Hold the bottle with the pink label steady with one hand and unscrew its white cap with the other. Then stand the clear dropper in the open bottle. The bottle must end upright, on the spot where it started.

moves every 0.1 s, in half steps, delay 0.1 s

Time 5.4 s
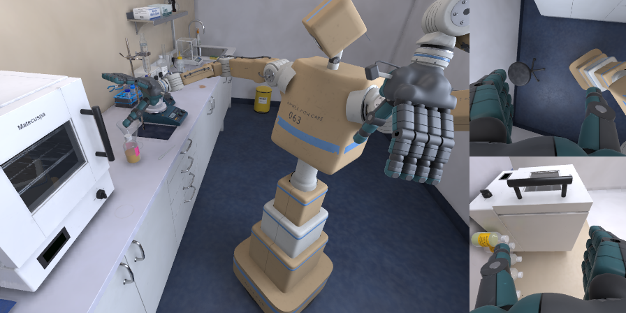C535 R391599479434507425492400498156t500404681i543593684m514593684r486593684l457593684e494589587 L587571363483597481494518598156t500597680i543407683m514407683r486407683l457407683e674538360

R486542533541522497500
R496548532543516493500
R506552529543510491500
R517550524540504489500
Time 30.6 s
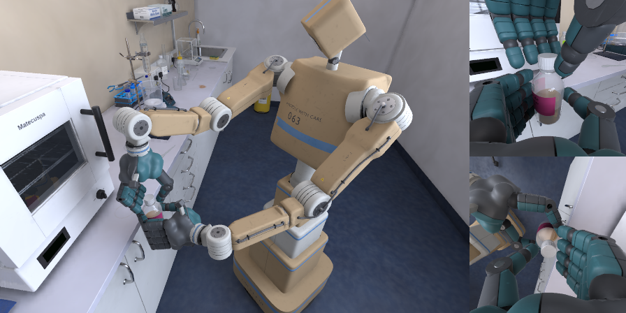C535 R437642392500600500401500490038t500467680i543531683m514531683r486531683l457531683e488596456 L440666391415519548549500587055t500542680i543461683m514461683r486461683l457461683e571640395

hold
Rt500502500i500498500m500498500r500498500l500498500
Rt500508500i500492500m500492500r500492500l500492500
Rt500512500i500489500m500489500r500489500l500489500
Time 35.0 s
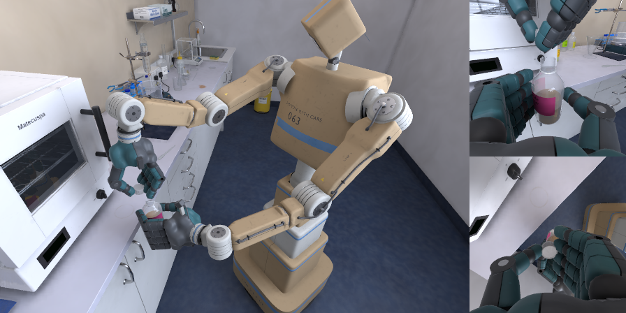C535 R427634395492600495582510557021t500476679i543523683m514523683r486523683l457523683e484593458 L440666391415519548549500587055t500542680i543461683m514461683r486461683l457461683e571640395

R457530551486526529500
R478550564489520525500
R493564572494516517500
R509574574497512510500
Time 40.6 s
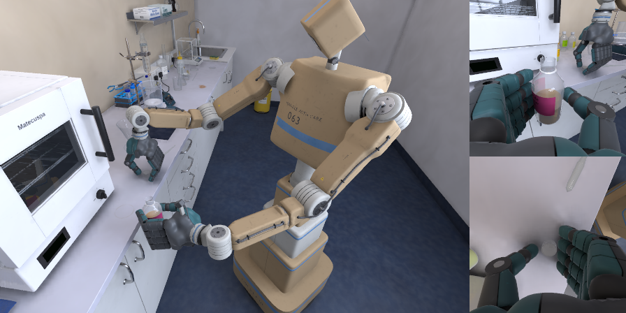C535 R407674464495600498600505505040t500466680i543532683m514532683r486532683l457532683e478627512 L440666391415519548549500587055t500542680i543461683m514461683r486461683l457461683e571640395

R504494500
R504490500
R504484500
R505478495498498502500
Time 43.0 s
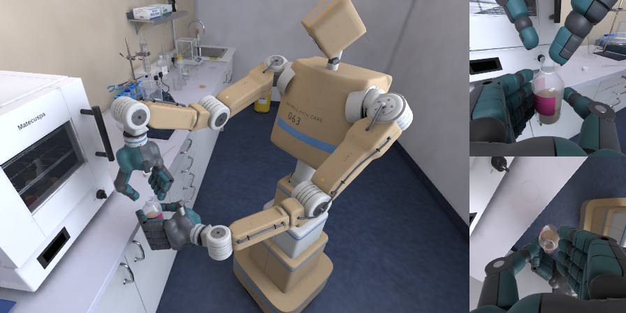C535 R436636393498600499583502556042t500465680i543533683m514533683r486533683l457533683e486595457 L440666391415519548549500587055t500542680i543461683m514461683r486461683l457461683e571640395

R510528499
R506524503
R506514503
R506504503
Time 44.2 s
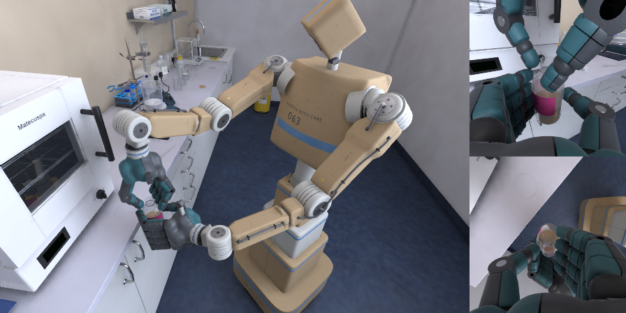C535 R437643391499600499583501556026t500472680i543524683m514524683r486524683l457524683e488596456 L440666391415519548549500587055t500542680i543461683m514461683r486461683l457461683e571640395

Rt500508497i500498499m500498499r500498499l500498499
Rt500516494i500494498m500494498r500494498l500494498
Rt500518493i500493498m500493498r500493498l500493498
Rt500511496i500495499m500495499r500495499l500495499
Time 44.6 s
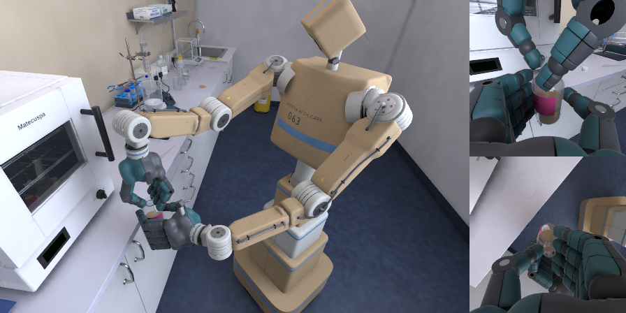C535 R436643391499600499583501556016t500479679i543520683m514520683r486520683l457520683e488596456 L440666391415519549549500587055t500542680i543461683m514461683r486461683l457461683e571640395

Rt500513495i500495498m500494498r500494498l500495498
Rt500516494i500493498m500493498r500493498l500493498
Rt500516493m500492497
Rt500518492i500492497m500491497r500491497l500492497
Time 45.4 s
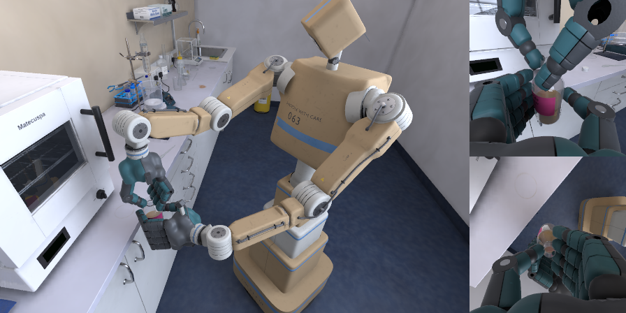C535 R437643391500600499583501556014t500480679i543520683m514520683r486520683l457520683e488596455 L440666391415519548549500587054t500542679i543461683m514461683r486461683l457461683e571640395

R505496507t500524489m500488496r500488496l500489496
hold
hold
hold
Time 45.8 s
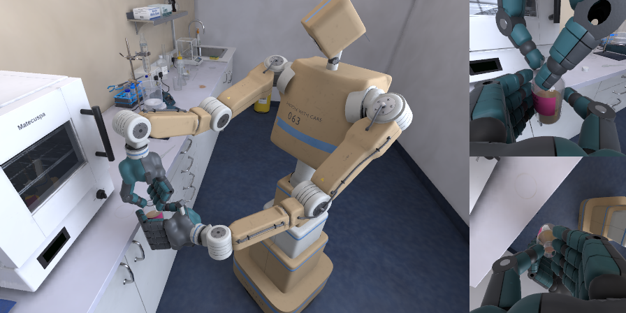C535 R436643391500600499583501556014t500479679i543520683m514520683r486520683l457520683e488596456 L440666391415519548549500587056t500543680i543461683m514461683r486461683l457461683e571641395

Lt500485497i500507499m500507499r500507499l500507499
Lt500499500i500501500m500501500r500501500l500501500
Lt500501500i500499500m500499500r500499500l500499500
Li500499500m500498500r500499500l500499500
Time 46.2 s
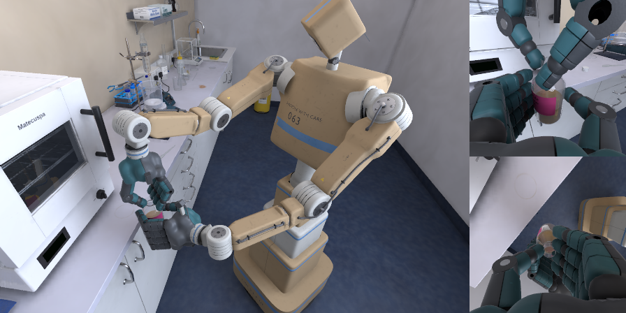C535 R436643391500600499583501556014t500479679i543520683m514520683r486520683l457520683e488596456 L440666391415519548549500587059t500545680i543460683m514460683r486460683l457460683e571641395

Lt500500499i500498500m500498500r500498500l500498500
Lt500501500i500498500m500497500r500497500l500497500
Lt500508500i500492500m500491500r500491500l500491500
Lt500515501i500487500m500487500r500485500l500483500
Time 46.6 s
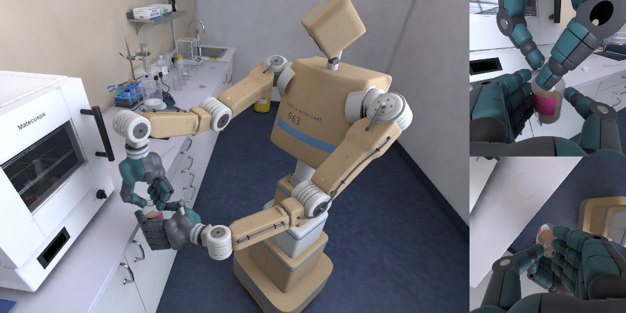C535 R436643391500600499583501556014t500479679i543520683m514520683r486520683l457520683e488596456 L440666391415519548549500587064t500547680i543457683m514457683r486457683l457457683e571640395

Li500487500m500487500l500484500
Lt500509500i500492500m500492500l500491500
Ll500497500
hold
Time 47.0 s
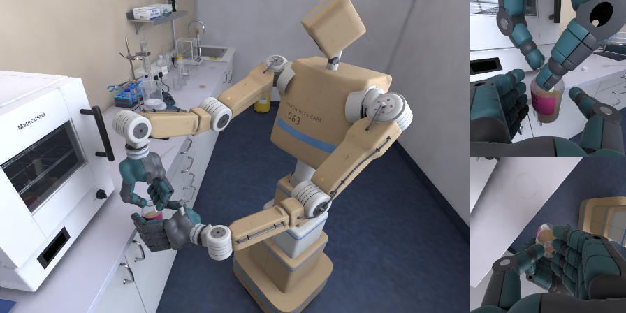C535 R436643391499600499583501556014t500480679i543520683m514520683r486520683l457520683e488596456 L440666391415519548549500587090t500559680i543443684m514443684r486443684l457443684e571640395

hold
hold
hold
hold
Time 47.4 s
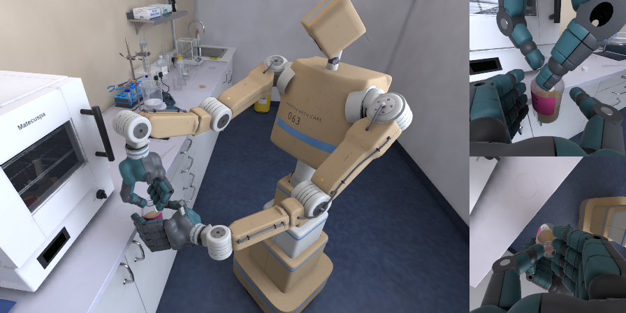C535 R436643391499600499583501556014t500480679i543520683m514520683r486520683l457520683e488596456 L440666391415519549549500587091t500560680i543443684m514443684r486443684l457443684e571640395

hold
hold
L510494501
L517494496
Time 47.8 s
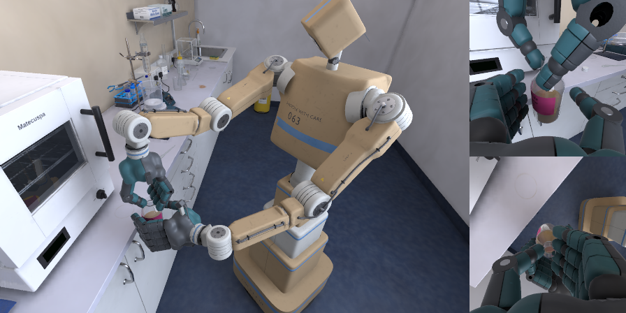C535 R436643391499600499583501556014t500480679i543520683m514520683r486520683l457520683e488596456 L440666391415519549549500587091t500561680i543443684m514443684r486443684l457443684e571640395

L528494489
L542492483
R505494505500504502500 L557490477498498498500
R501496504498510502500 L568484472497494494500
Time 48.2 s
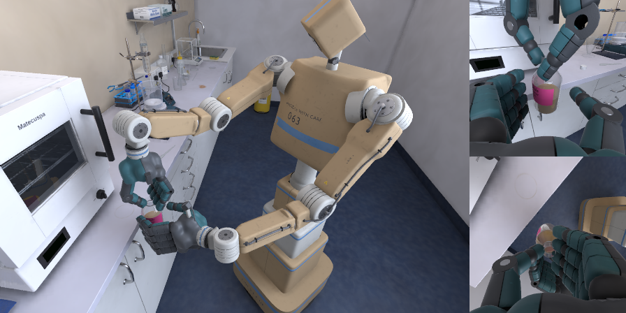C535 R436643391499600499583501556014t500480679i543520683m514520683r486520683l457520683e488596456 L446665387414520548549500587091t500561680i543443684m514443684r486443684l457443684e576644395

R495496505492522499500 L576474473494492485500
R487496506486536498500 L582466476491486477500
R483496510482548496500 L581460480487482472500
R482496514480554496500 L574460485488480470500
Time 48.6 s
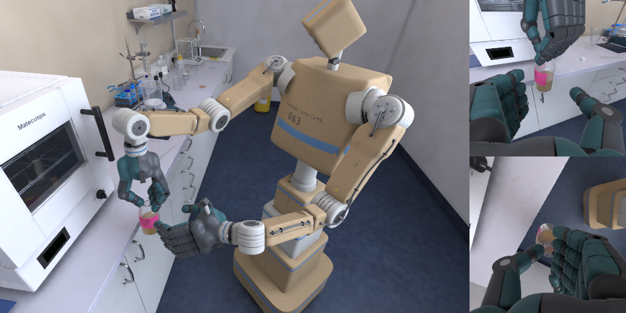C535 R434643391499600493593503537014t500480679i543520683m514520683r486520683l457520683e486598458 L463660380414534538540499592091t500561680i543443684m514443684r486443684l457443684e589652396

R483494520480558496500 L558464487489482474500
R487494525480560496500 L537474493494488483500
R490494531482560496500 L521486497497494492500
R493494541485560494500 L508492499
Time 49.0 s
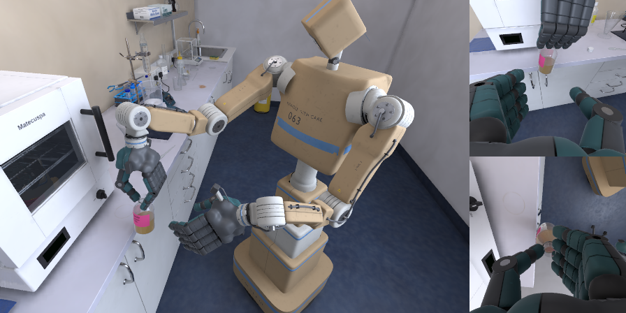C535 R430643395497598479600502493014t500480679i543520683m514520683r486520683l457520683e484607467 L474654377417549525529499596091t500561680i543443684m514443684r486443684l457443684e594655399

R493494556487560494500t500523490m500487495r500487495
R495496572491558493500
R491494590493552493500
R483492601495546491500
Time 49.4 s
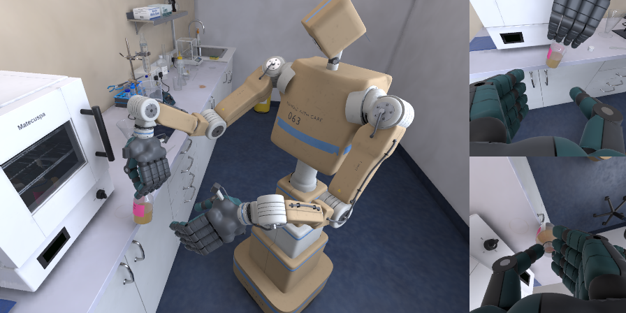C535 R428643408490596473587495451014t500479679i543520683m514520683r486520683l457520683e483619479 L474654377417550525529500596091t500561680i543443684m514443684r486443684l457443684e594655399

R475492606497542490500
R467494607497536490500
R459494606497534490500 L502498500
R455492603497534490500
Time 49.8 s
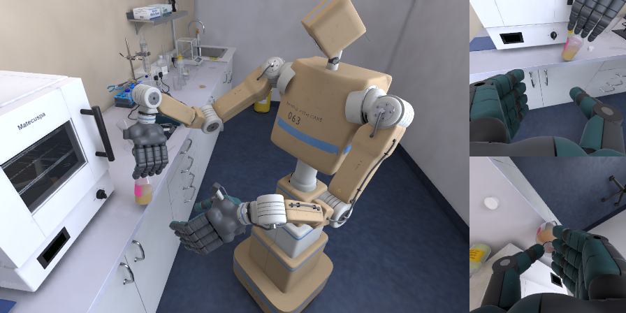C535 R422642431489596473568488427014t500479679i543520683m514520683r486520683l457520683e478623498 L474654377417550525529500596091t500561680i543443684m514443684r486443684l457443684e594655399

R451490599497540490500
R446490592497546490500
R442490581497550490500
R439488571497554490500
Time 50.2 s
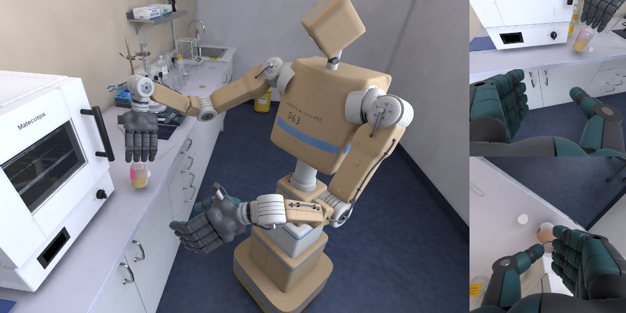C535 R410641452489596475540481410014t500479679i543520683m514520683r486520683l457520683e472619516 L474654377417550525529500596091t500561680i543443684m514443684r486443684l457443684e594655399

R440488565499558490500
R444488562501560490500
R450490560503562488500
R456492559505560489500
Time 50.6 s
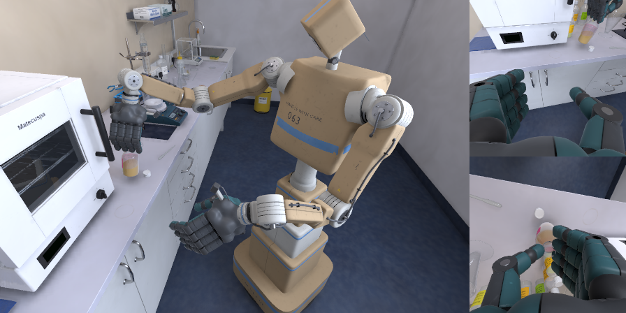C535 R396640466488597479496479402014t500479679i543520683m514520683r486520683l457520683e468611522 L474654377417550525529500596091t500561680i543443684m514443684r486443684l457443684e594655398

R462494560507560489500
R466494562507560489500
R474494561508560487500
R482496562510558487500
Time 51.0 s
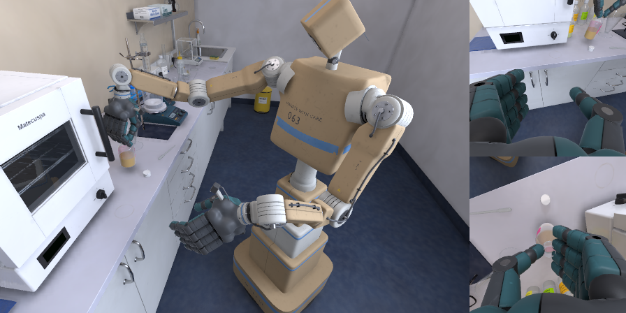C535 R386640480491599489450486414014t500479679i543520683m514520683r486520683l457520683e465602520 L474654377417550525529500596091t500561680i543443684m514443684r486443684l457443684e594655398

R491496557511554489500
R496500548511546491500
R502504534509532493500
R505510521506518497500
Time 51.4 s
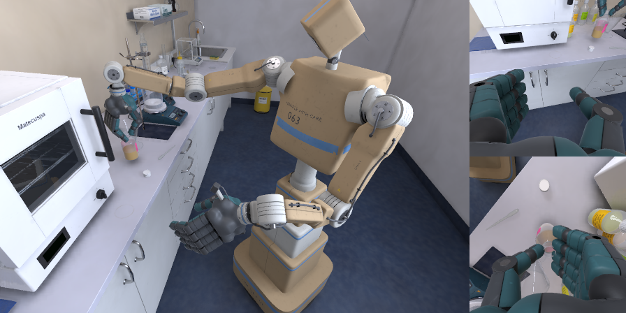C535 R383641492498600498421497439014t500479679i543520683m514520683r486520683l457520683e462595517 L474654377417550525529500596091t500561680i543443684m514443684r486443684l457443684e594655398

R507512509504508500500
R508510503
R508502501
hold
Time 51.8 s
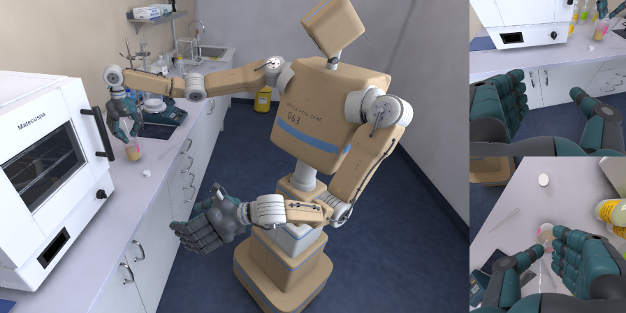C535 R383644494499600500418499443014t500479679i543520683m514520683r486520683l457520683e462595517 L474654377417550525529500596091t500561680i543443684m514443684r486443684l457443684e594655398

hold
R506494501500502500500t500522491r500486494
hold
R506494499 L504496499
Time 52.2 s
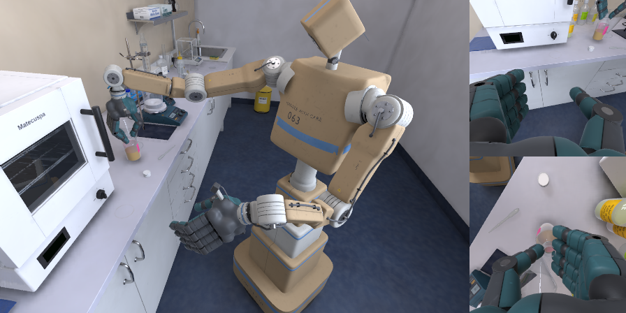C535 R383644494499600500417500444014t500479679i543520683m514520683r486520683l457520683e462595517 L474654377417550525529500596091t500561680i543443684m514443684r486443684l457443684e594655398

L504498497
hold
hold
hold
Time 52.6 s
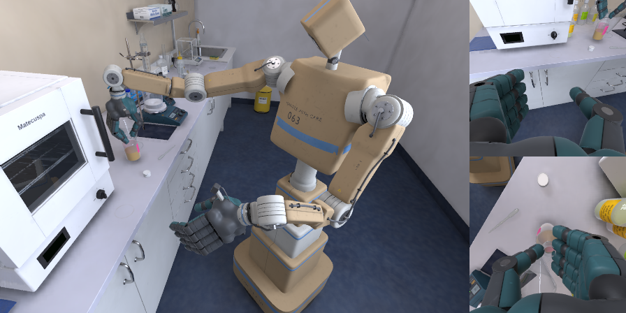C535 R383644494499600500417500444015t500479679i543520683m514520683r486520683l457520683e462594516 L474654377417550525529500596091t500561680i543443684m514443684r486443684l457443684e595655398

R508496499500504502500
R508498497500514502500
R509500495498520502500
R509500495498520502500
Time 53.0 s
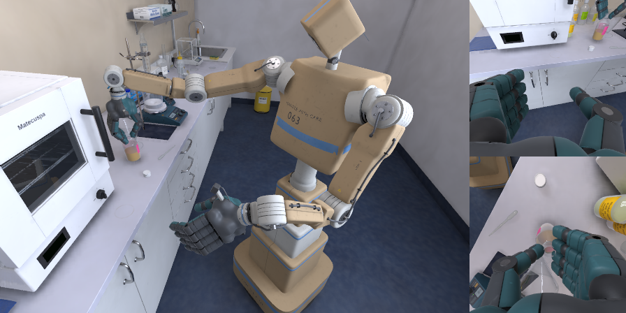C535 R383644493498600500414499450015t500479679i543520683m514520683r486520683l457520683e463595517 L474654377417550525529500596091t500561680i543443684m514443684r486443684l457443684e595655398

R511500495500520502500
R511500495500522502500
R508500497500518502500
R506498499
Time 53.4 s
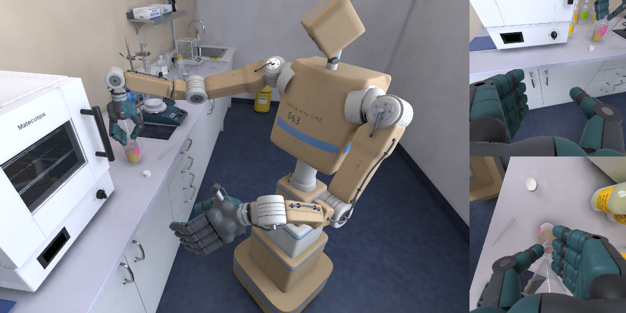C535 R384646492497600500407498464015t500479679i543520683m514520683r486520683l457520683e463597517 L474654377417550525529500596091t500561680i543443684m514443684r486443684l457443684e595655398

R506500499
R506502501 L502496500
R506494501
hold
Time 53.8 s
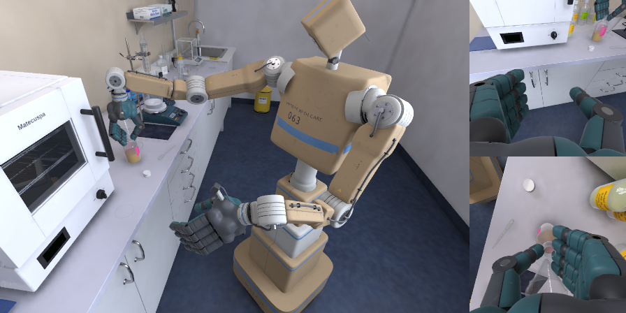C535 R384646492497600500406497465014t500479679i543520683m514520683r486520683l457520683e463598517 L474654377417550525529500596091t500561680i543443684m514443684r486443684l457443684e595655398

L504498500
hold
hold
hold
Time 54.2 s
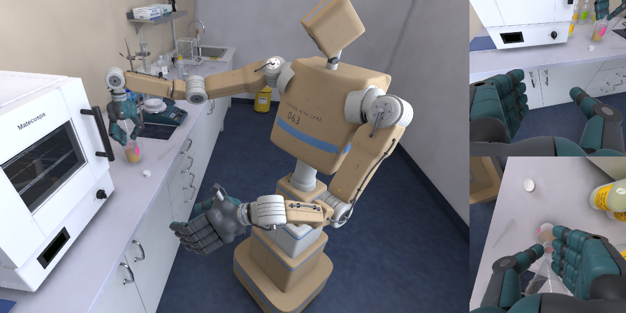C535 R383646492497600500406497465015t500479679i543520683m514520683r486520683l457520683e463597517 L474654377417550525529500596091t500561680i543443684m514443684r486443684l457443684e595655398

hold
hold
hold
hold
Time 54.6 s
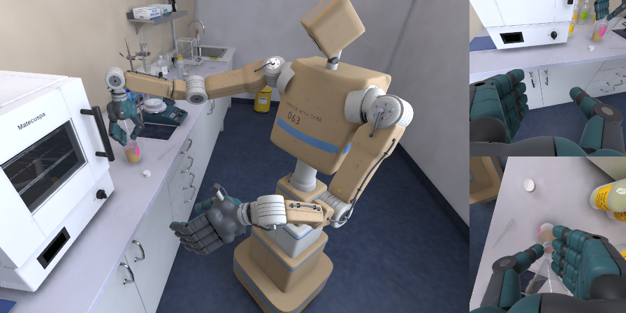C535 R383646492497600500406497465015t500479679i543520683m514520683r486520683l457520683e463598517 L474654377417550525529500596091t500561680i543443684m514443684r486443684l457443684e595655398

hold
R508494499
hold
hold
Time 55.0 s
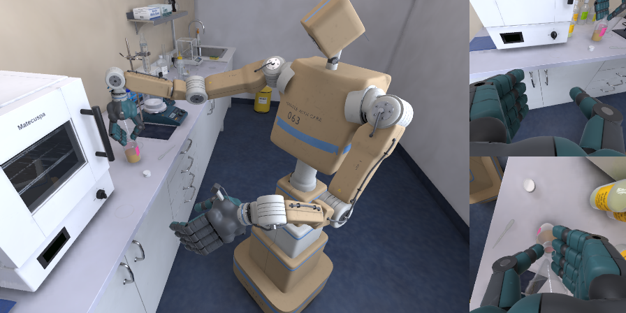C535 R384646492497600500406497465015t500479679i543520683m514520683r486520683l457520683e463598517 L474654377417550525529500596091t500561680i543443684m514443684r486443684l457443684e595655398

hold
R506498501t500511496i500494498m500493497r500492497l500494498
R506500501t500501500i500501500m500501500r500501500l500501500
Rt500499500
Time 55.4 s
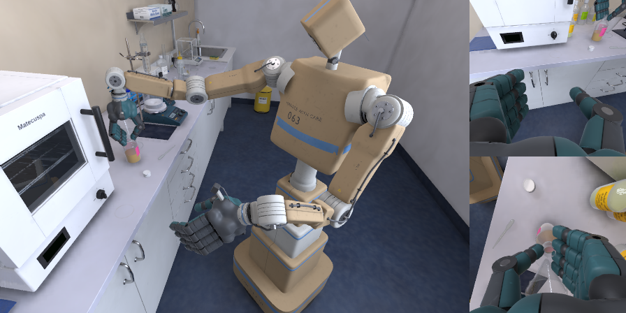C535 R384646492497600500406497465015t500479679i543520683m514520683r486520683l457520683e463598517 L474654377417550525529500596091t500561680i543443684m514443684r486443684l457443684e595655398

R506498499t500499500i500502500m500502500r500502500l500502500
Rt500498500i500502500m500502500r500502500l500502500
R508496499t500498500i500502500m500503500r500502500l500502500
R508488501t500490500i500508500m500509500r500509500l500508500
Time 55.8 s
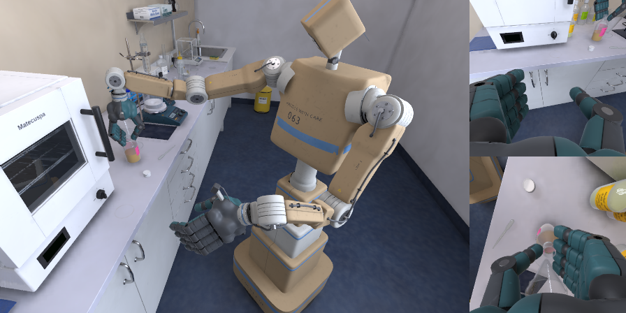C535 R384646492497600500406497465020t500476679i543523683m514523683r486523683l457523683e463598517 L474654377417550525529500596091t500561680i543443684m514443684r486443684l457443684e595655398

R506478501t500483500i500513500m500514500r500515500l500513500
R504466502498496502500t500480501i500517500m500517500r500518500l500517500
R503460504496490503500t500479501i500518500m500518500r500519500l500518500
R503460506495478509500t500484500i500514500m500514500l500514500
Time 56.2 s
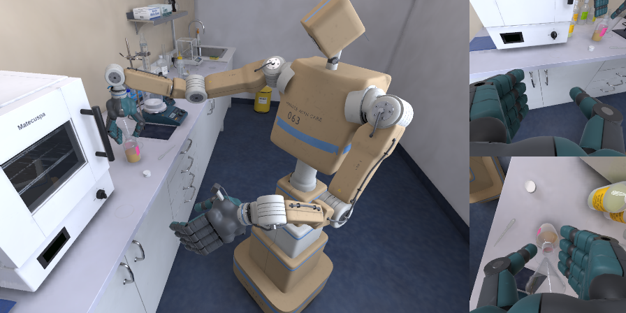C535 R383642492497600499407496463051t500461680i543538683m514538683r486538683l457538683e463597518 L474654377417550525529500596091t500561680i543443684m514443684r486443684l457443684e595655398

R503466506494466513500t500489500
R507478507496456516500
R512488503498448516500
R520500498504444515500
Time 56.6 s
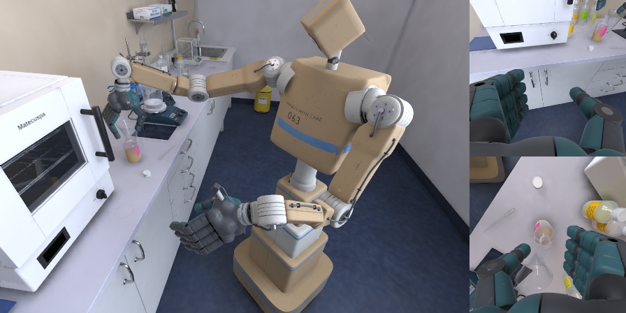C535 R384636493487599494422486439073t500449680i543549683m514549683r486549683l457549683e464599526 L474654377417550525529500596091t500561680i543443684m514443684r486443684l457443684e595655398

R527506493508442515500
R533512492512442514500
R535516492515444512500
R537520493517444510500
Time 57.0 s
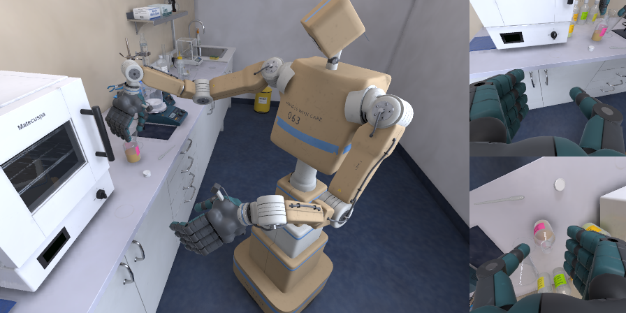C535 R389639491479598494458485410074t500448680i543549683m514549683r486549683l457549683e468606535 L474654377417550525529500596091t500561680i543443684m514443684r486443684l457443684e595655398

R537522495519444508500
R538526499519446508500
R540530501521446509500
R542530505523446507500
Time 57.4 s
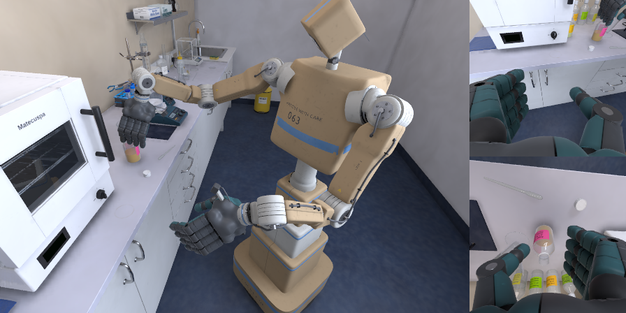C535 R397645491473596498500498400075t500448680i543549683m514549683r486549683l457549683e473614540 L474654377417550525529500596091t500561680i543443684m514443684r486443684l457443684e595655398

R544530505523446507500
R544532505523446507500
R543534507524446505500
R543532507526446505500
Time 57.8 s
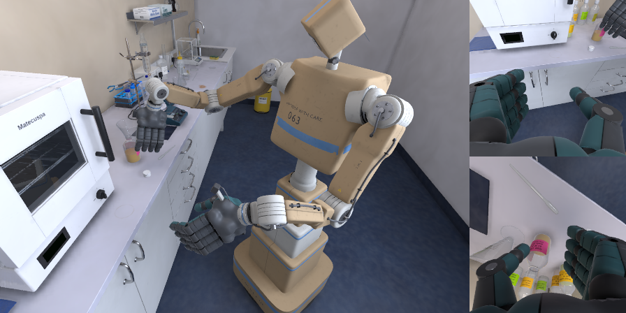C535 R405653492467594503540517410075t500448680i543549683m514549683r486549683l457549683e479622545 L474654377417550525529500596091t500561680i543443684m514443684r486443684l457443684e595655398

R543532507526446505500
R548530506528446503500
R550530506528448501500
R546524504528454499500
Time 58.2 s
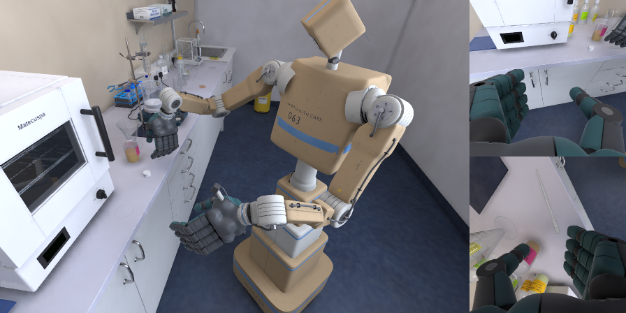C535 R415660493461592507571535439075t500448680i543549683m514549683r486549683l457549683e487630549 L474654377417550525529500596091t500561680i543443684m514443684r486443684l457443684e594655398

R542518503527462497500
R532512500521476497500
R522506499515486496500
R514500500508494497500
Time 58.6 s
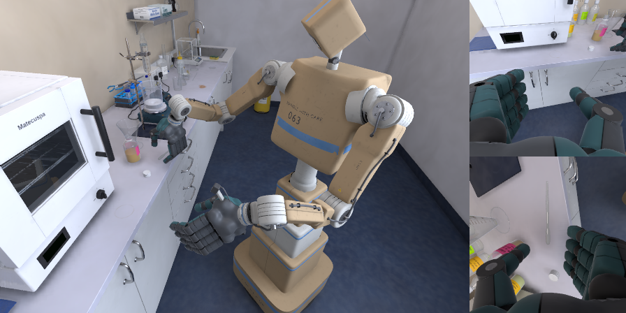C535 R422665494460591513584542465075t500448680i543549683m514549683r486549683l457549683e494638547 L474654377417550525529500596091t500561680i543443684m514443684r486443684l457443684e594655398

hold
R502496500500500500500
R502496500
Rt500502500i500489500m500489500r500489500l500489500
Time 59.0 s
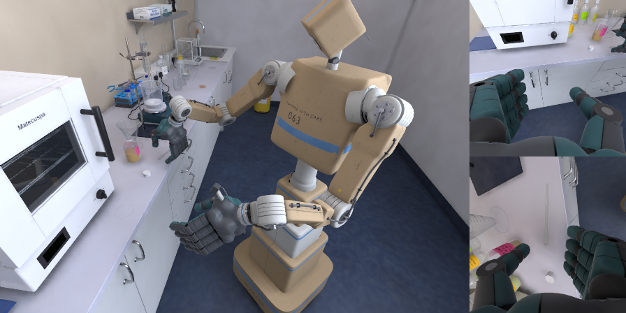C535 R423665494460591514585542468075t500448680i543549683m514549683r486549683l457549683e494640545 L474654377417550525529500596091t500561680i543443684m514443684r486443684l457443684e594655398

Ri500493503m500493503r500493503l500493503
Ri500482497m500482497r500482497l500482497
Ri500482496m500482496r500482496l500482496
Ri500482496m500482496r500482496l500482496
